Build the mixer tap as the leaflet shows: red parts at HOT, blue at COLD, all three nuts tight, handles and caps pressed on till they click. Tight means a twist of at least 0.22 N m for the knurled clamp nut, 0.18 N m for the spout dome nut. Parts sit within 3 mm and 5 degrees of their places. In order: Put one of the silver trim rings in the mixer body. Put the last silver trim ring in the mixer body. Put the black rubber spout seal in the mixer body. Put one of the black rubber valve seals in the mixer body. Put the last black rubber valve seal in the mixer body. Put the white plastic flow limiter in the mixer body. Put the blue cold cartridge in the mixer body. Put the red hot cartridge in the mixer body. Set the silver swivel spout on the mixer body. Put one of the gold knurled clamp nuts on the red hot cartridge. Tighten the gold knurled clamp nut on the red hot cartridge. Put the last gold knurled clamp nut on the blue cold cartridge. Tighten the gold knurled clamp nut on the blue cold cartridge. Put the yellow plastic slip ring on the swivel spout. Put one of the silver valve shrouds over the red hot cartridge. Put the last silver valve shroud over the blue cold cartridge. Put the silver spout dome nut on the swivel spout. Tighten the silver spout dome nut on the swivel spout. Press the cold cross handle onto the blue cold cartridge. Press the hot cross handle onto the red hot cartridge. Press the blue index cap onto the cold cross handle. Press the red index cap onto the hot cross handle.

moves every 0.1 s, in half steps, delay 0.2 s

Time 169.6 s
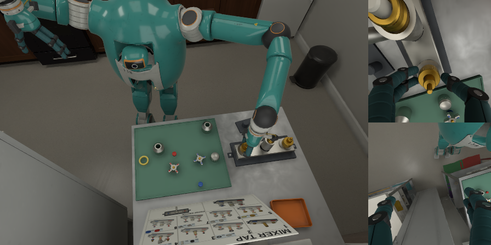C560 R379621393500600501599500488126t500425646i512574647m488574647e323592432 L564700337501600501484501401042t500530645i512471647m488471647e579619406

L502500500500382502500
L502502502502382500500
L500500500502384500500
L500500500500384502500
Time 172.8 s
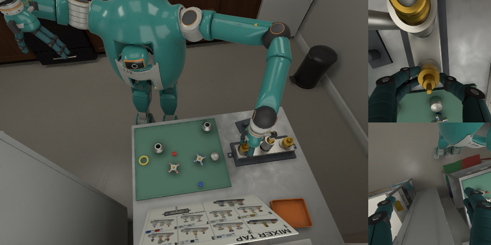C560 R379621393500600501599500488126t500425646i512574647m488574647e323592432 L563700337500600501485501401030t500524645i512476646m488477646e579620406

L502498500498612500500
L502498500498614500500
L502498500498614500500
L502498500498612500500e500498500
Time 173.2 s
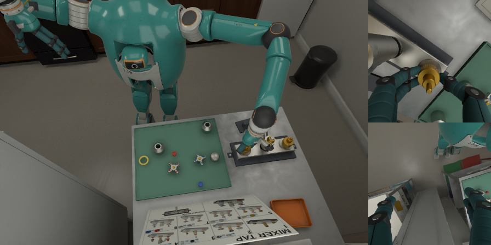C560 R379621393500600501599500488126t500425646i512574647m488574647e323592432 L563700337501600501416501445030t500524645i512476646m488477646e579620406

L502498500498612500500
L502498500498614500500
L502498498500614500500
L502498498500614500500
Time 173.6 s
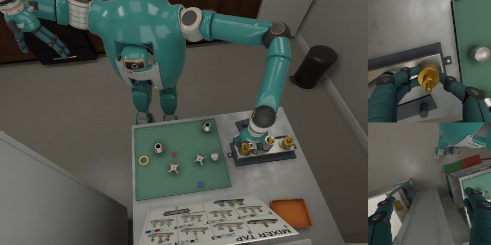C560 R379621393500600501599500488126t500425646i512574647m488574647e323592432 L563700337501600500403501525030t500524645i512476646m488477646e579620407

L502498498498612500500e500494502
L502498498498614500500
L500498498500606500500
L500498498500566500500
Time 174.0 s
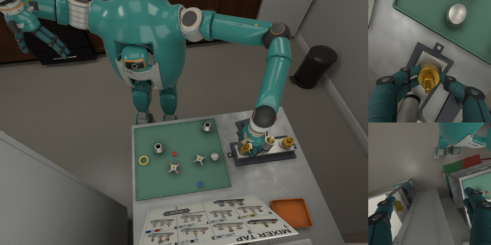C560 R379621393500600501599500488126t500425646i512574647m488574647e323592432 L564700337501600500454500589030t500524645i512476646m488477646e579620407

L500498498500526500500
hold
hold
L500498500500498500500t500477490i500520493m500518494
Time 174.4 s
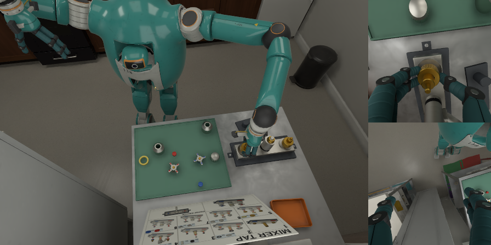C560 R379621393500600501599500488126t500425646i512574647m488574647e323592432 L564700337501600501504499600030t500524645i512476646m488477646e579620407

L500498500500496500500t500492498i500507499m500506499
L500498500500490500500t500501500i500499500m500499500
L498498500500476500500t500502500i500498500m500498500
L498500500500440500500t500503500i500497500m500497500
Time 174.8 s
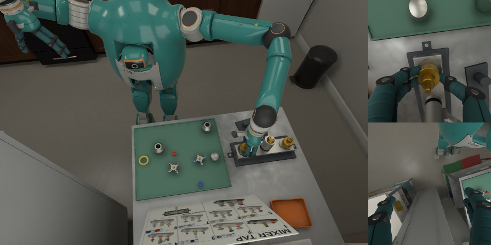C560 R379621393500600501599500488126t500425646i512574647m488574647e323592432 L564700337501600500503500600032t500525645i512476647m488476646e579620407

L498500500500404500500i500497500m500497500
L498500500500386502500m500498500
L500500500502384502500
L500500500502382502500t500501500
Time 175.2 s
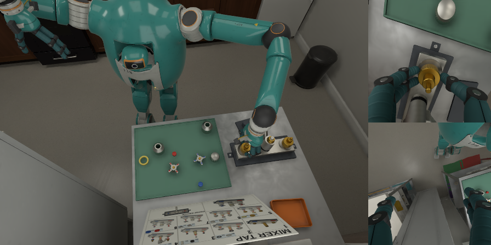C560 R379621393500600501599500488126t500425646i512574647m488574647e323592432 L564700337501600500453500588038t500528645i512473647m488473646e579620407

L498500498500382500500m500499500e497494495
L498500498500382500500t500501500
L500500500500384500500t500501500
L502502500502382500500
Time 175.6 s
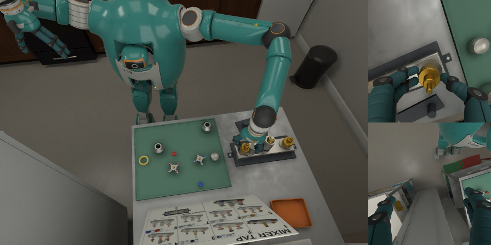C560 R379621393500600501599500488126t500425646i512574647m488574647e323592432 L563700337501600500402501521040t500529645i512472647m488472646e579620407

L500500498500384502500t500501500
L500500498500382502500i500499500
L502500500500382500500
L500500500502382500500e498492500
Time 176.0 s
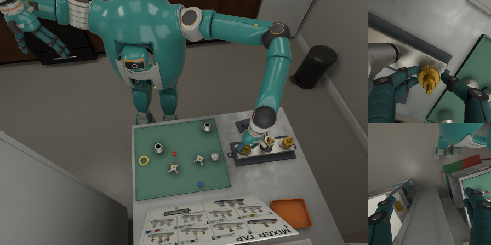C560 R379621393500600501599500488126t500425646i512574647m488574647e323592433 L564700337501600500421501439041t500530645i512472647m488472646e579620406

L500500500502384502500
L502498498500384500500
L502498500500382500500
L500500500500382500500
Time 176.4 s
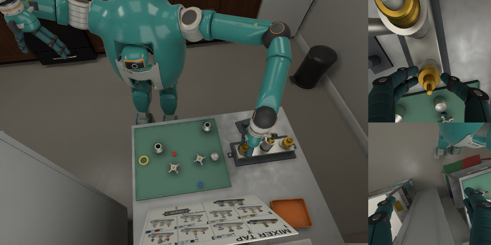C560 R379621393500600501599500488126t500425646i512574647m488574647e323592432 L564700337500600501496501400042t500530645i512471647m488472646e579619406

L500500500500390502500
L500500500500432500500
L502500500500474500500
hold
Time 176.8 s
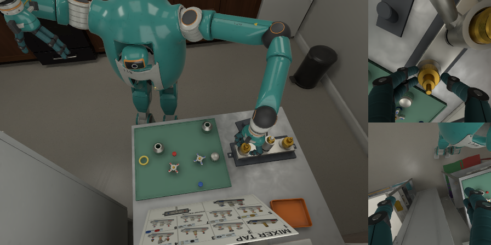C560 R379621393500600501599500488126t500425646i512574647m488574647e323592432 L564700337501600500569500428042t500530645i512471647m488472646e579619406

L500500500
L500500500500502500500t500496500i500505500m500504500
L500500500500506500500t500489500i500511500m500510500
L500500500500514500500t500493499i500506499m500506499
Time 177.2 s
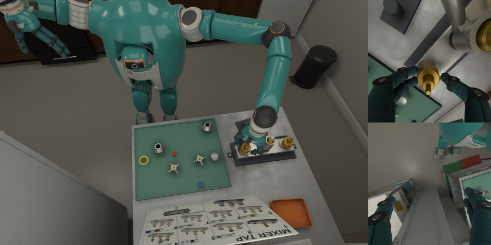C560 R379621393500600501599500488126t500425646i512574647m488574647e323592432 L564700337501600500573500431041t500530645i512471647m488472646e579619406

L500500500500532500500t500484494i500513496m500513496
L500500500500552500500t500474488i500521492m500521492
L500500500500578500500t500471486i500522491m500523491e498496498
L498500500500600498500t500470486i500525491m500525491
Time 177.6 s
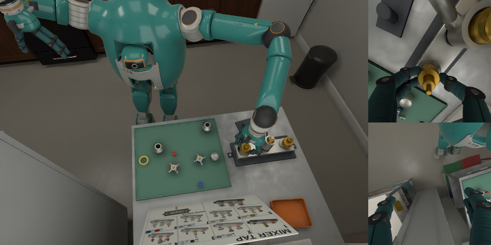C560 R379621393500600501599500488126t500425646i512574647m488574647e323592432 L564700337501600500560500420031t500524645i512476647m488476646e579619406

L498498500498608498500i500524491
L498498500498612500500
L500498500500610500500
L500498502500610498500
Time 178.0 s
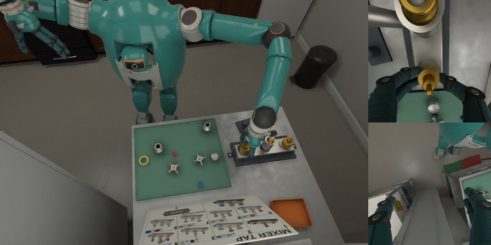C560 R379621393500600501599500488126t500425646i512574647m488574647e323592432 L564700336501600500492500400030t500524645i512477646m488476646e579619406

L500498502498612498500
L500498502498612500500
L500498502500612500500e500494502
L500498502500612500500
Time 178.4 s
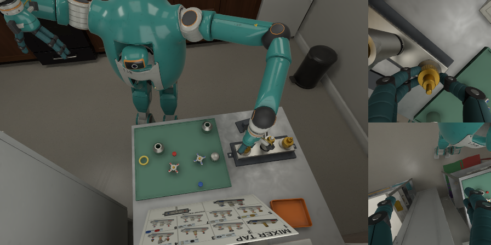C560 R379621393500600501599500488126t500425646i512574647m488574647e323592432 L563700337501600500421501438030t500524645i512477646m488476646e579620406

L502498502500610500500
L502498502498604500500
L502498500498566500500
L502498500500524500500
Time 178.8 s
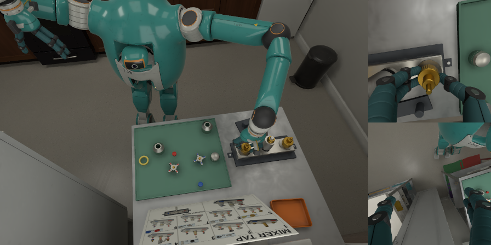C560 R379621393500600501599500488126t500425646i512574647m488574647e323592432 L563700337501600501401501516030t500524645i512477646m488477646e579620406

hold
hold
L500500500
hold
hold
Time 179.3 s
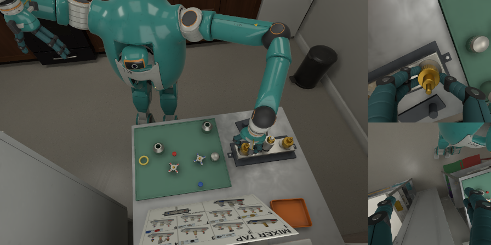C560 R379621393500600501599500488126t500425646i512574647m488574647e323592432 L563700337501600500406501534030t500524645i512477646m488477646e579620406

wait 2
L500500500500514500500
L500500500500528500500
L500500500500534500500
L500500500500532500500
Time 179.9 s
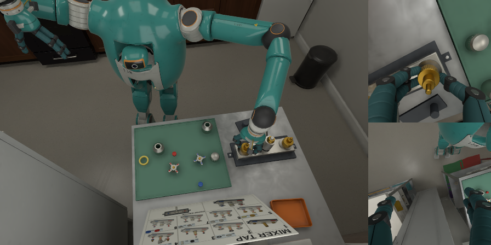C560 R379621393500600501599500488126t500425646i512574647m488574647e323592432 L563700337501600501408501540030t500524645i512477646m488477646e579620406

L500500500500522500500
hold
hold
Lt500477491i500519494m500518494
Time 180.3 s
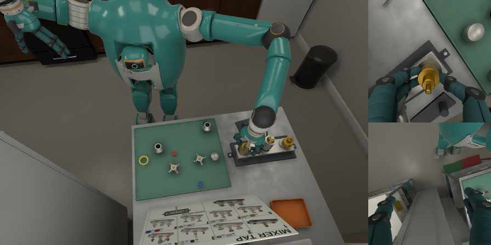C560 R379621393500600501599500488126t500425646i512574647m488574647e323592432 L563700337501600501417500555030t500524645i512477646m488477646e579620406

Lt500492498i500507499m500506499
Lt500501500i500499500m500499500
L500500500t500502500i500498500m500498500
Lt500503500i500497500m500497500
Lt500503500i500496500m500496500
Lt500505500i500496500m500495500
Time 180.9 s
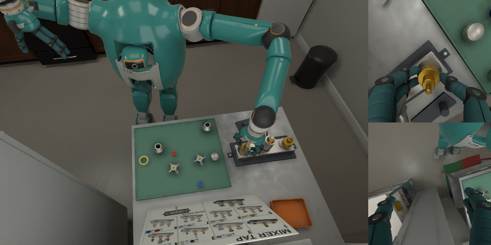C560 R379621393500600501599500488126t500425646i512574647m488574647e323592432 L563700337501600501417500556035t500526645i512474647m488474646e579620406

Lt500504500
Lm500498500
hold
L500498500
L500488500
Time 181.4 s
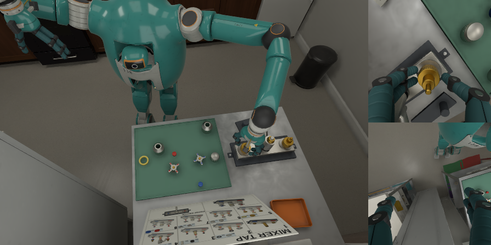C560 R379621393500600501599500488126t500425646i512574647m488574647e323592432 L563700337501600501417500556044t500531645i512470647m488470646e579620406

L500478500
L500476500
L500480500
L500488500
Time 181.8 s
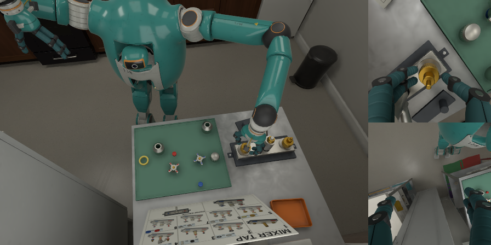C560 R379621393500600501599500488126t500425646i512574647m488574647e323592432 L563697337501600501417500556045t500531645i512470647m488470646e579620407

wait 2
Lt500501501i500499500
Lt500507503i500493502m500494502
Lt500518504i500479503m500480503
Lt500534502i500466502m500468502
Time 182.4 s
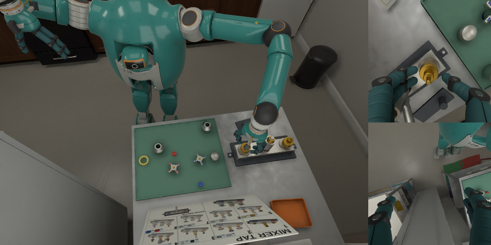C560 R379621393500600501599500488126t500425646i512574647m488574647e323592432 L563695337501600501417500556045t500532645i512470647m488469646e579619407

Lt500533499i500465498m500467499
Lt500526496i500475496m500476497
Li500487497m500485497
hold
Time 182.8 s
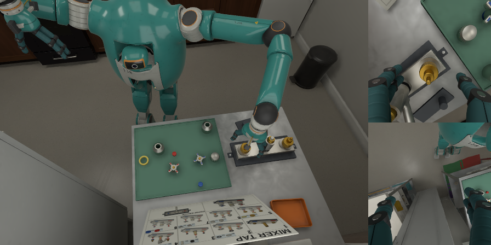C560 R379621393500600501599500488126t500425646i512574647m488574647e323592432 L563695337501600501417500556113t500566648i512435649m488437649e579619407

Lt500503499
hold
L498496500t500495500i500504500m500504500
L488480498500502500500t500487500i500512500m500512500
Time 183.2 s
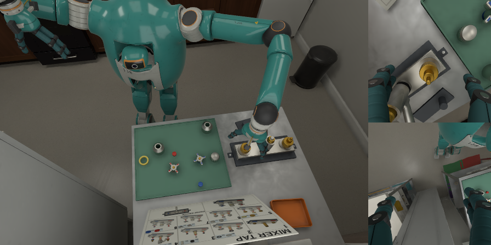C560 R379621393500600501599500488126t500425646i512574647m488574647e323592432 L563695337501600501417500556126t500575645i512426647m488426647e579619407

L472462498500504500500
L438468495500508500500t500490499i500510499m500511499
L408486493500512500500t500493500i500510500m500511500
L392502490500514500500t500494500i500511500m500511500
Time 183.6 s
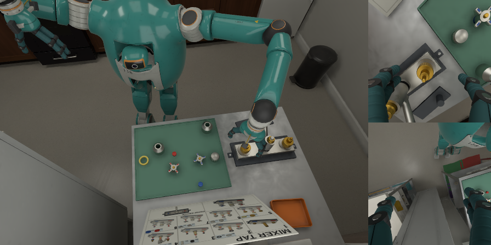C560 R379621393500600501599500488126t500425646i512574647m488574647e323592432 L559690337501600500418500558108t500563646i512437647m488438647e579618407

L390508490500514500500t500495500i500512500m500512500
L390512492500516500500t500494500i500511500m500512498e466510444
L392512490500516500500t500493500i500511495m500512494
L390512490500514500500t500492500i500512490m500513488
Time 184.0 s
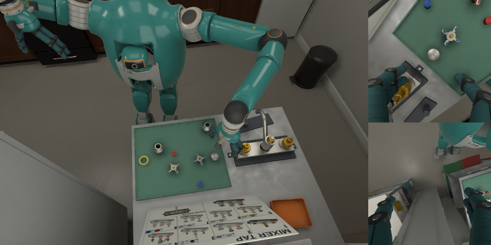C560 R379621393500600501599500488126t500425646i512574647m488574647e323592432 L536691335501600500425501566088t500556646i512450647m488451647e575620399

L390514490502514500500t500492499i500513485m500512486
L392512490500516500500t500491495i500507490m500504493
L392512490500516502500t500491492i500503493m500503495
L392512490500514502500t500490489i500502497
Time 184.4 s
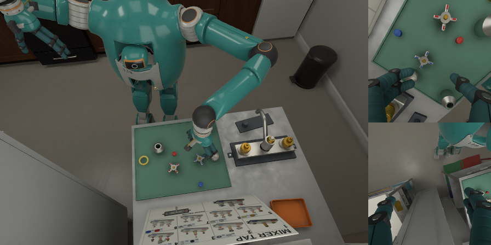C560 R379621393500600501599500488126t500425646i512574647m488574647e323592432 L512693332501600501433500574063t500547645i512466635m488468634e565624386

L392512490500514500500t500490490i500500499m500499500
L390514490500516500500t500490498i500505498m500504498e421512448
L393514488500514500500t500503503i500501500m500500499
L395522489498514500500t500501499m500501499
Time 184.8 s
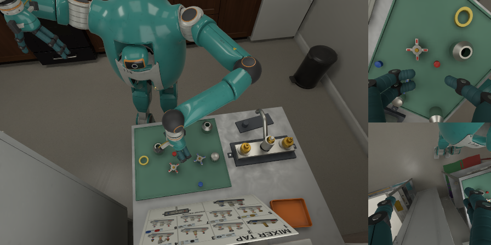C560 R379621393500600501599500488126t500425646i512574647m488574647e323592432 L489696330501600501441500581048t500534633i512468631m488468632e551628374

L397530489498514500500t500498496i500502500m500502499
L406544490500514500500t500490495i500507498m500507498
L418552492500514502500t500499497i500499500m500499500
L440552493498510502500t500502498
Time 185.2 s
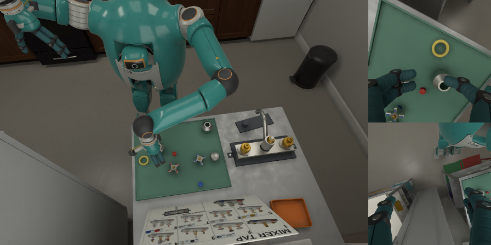C560 R379621393500600501599500488126t500425646i512574647m488574647e323592432 L466702328501600501450500587044t500532632i512471631m488470630e532632365

L462540494498506502500
L484522498
hold
hold
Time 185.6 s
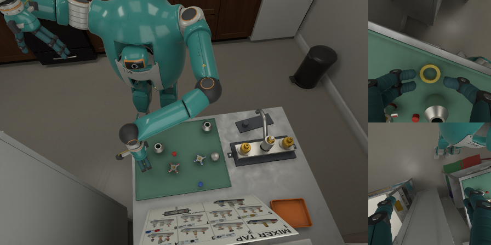C560 R379621393500600501599500488126t500425646i512574647m488574647e323592432 L455712327501600501456500590045t500532630i512470631m488469630e519639362

hold
L502514502
L503528505500500498500
L503528505
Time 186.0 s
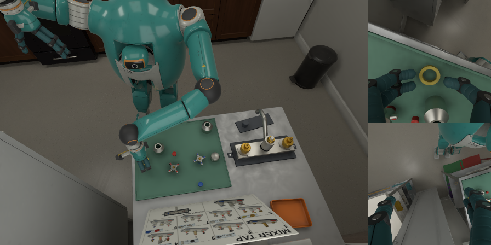C560 R379621393500600501599500488126t500425646i512574647m488574647e323592432 L455712327500600500456500590046t500532630i512469631m488469630e518639362

L502518502
hold
hold
hold
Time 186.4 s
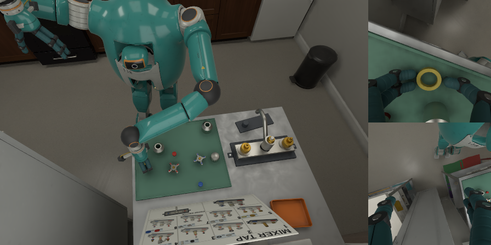C560 R379621393500600501599500488126t500425646i512574647m488574647e323592432 L455717328501600500456500590046t500532630i512469630m488469630e518642363

L500502500t500497500i500504500m500504500
Lt500490500i500512500m500512500
Lt500493500
Li500505500m500505500
Lt500500499i500500499m500499499
Lt500497498i500501498m500500498
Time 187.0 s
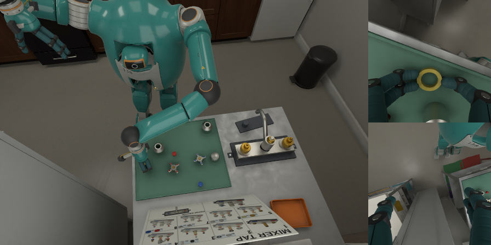C560 R379621393500600501599500488126t500425646i512574647m488574647e323592432 L455717328501600500456500590035t500528630i512475631m488476631e518642363

Lt500496497i500503498m500503498
Lt500496498
Lt500495499i500505499m500504499
L500494500
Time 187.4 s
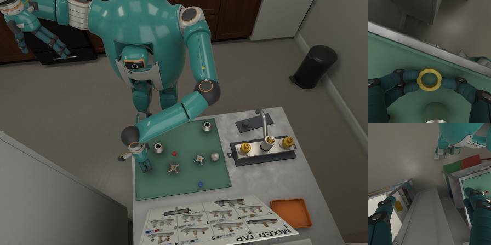C560 R379621393500600501599500488126t500425646i512574647m488574647e323592432 L455717328501600500456500590035t500527629i512475630m488475630e518642363

L502484500
L514468502500498500500
L534456503500494500500
L560448507500486500500
L579448510500480500500
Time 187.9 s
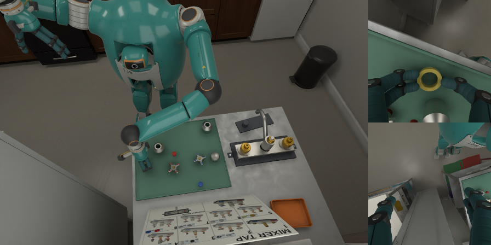C560 R379621393500600501599500488126t500425646i512574647m488574647e323592432 L456714328501600500456500590035t500527629i512475630m488476630e520640363

L594456510502480500500
L602464511502480500500
L603470511502478500500
L605474511500478500500
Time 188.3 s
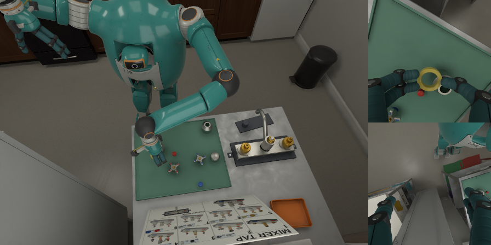C560 R379621393500600501599500488126t500425646i512574647m488574647e323592432 L472703329501600500445501584035t500527629i512475630m488476630e535633366

L605478511500480500500
L603480511502480500500e569472553
L605478511502478500500
L605476511500478498500
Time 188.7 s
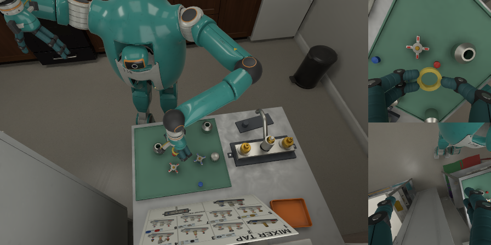C560 R379621393500600501599500488126t500425646i512574647m488574647e323592432 L495697332501600500433501574035t500527629i512475630m488476630e554628376

L605480511502478498500
L606478509500480500500
L606478509500480500500
L606476509500478500500
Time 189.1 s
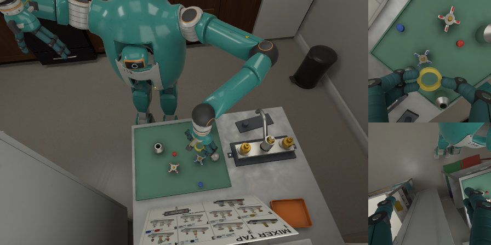C560 R379621393500600501599500488126t500425646i512574647m488574647e323592432 L515693334501600500423501564035t500527629i512475630m488476630e567623388

L605478511502478498500
L606478509500480498500
L606478509500480500500
L606478509500478500500
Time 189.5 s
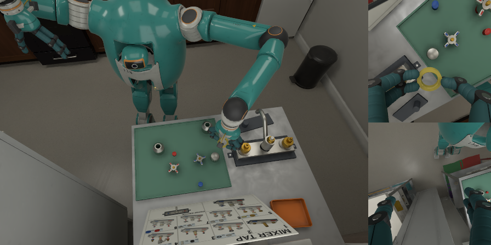C560 R379621393500600501599500488126t500425646i512574647m488574647e323592432 L541687336501600501413501549035t500527629i512475630m488476630e576618401

L606478509500478498500
L606480509500480498500
L604484509500480500500
L598492510500480500500
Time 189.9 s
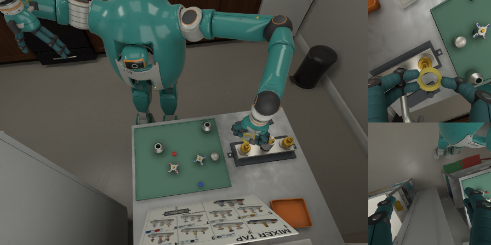C560 R379621393500600501599500488126t500425646i512574647m488574647e323592432 L561683338501600501407500536035t500527629i512475630m488476630e580615410

L572506506500486498500
L544516504498492498500
L518514501
hold
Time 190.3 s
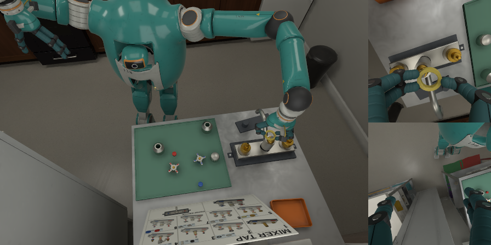C560 R379621393500600501599500488126t500425646i512574647m488574647e323592432 L583681341501600501402500522035t500527629i512475630m488476630e581615414

L500502500
hold
L500500500
L500500500500498500500
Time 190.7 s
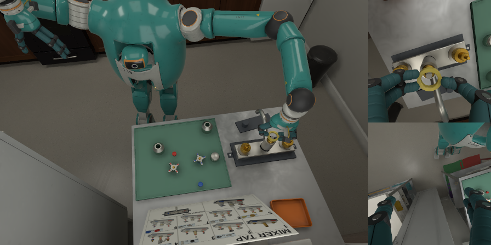C560 R379621393500600501599500488126t500425646i512574647m488574647e323592432 L586682341501600501402501521035t500527629i512475630m488476630e582615415

hold
L500500500
hold
L500504500500500502500
